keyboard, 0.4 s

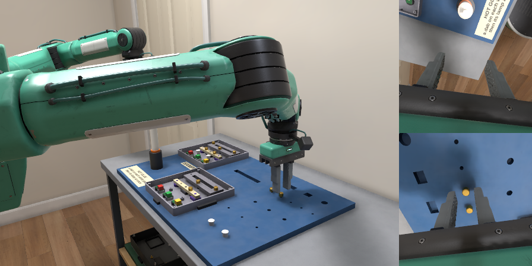R 193 391 798, 0 100 0, -86 0 -51, 26. L -212 217 1088, 0 100 0, -78 0 -62, 60. Base. Camera 438, -1 28 96, 100 5 0

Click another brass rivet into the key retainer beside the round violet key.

R> a1 f12
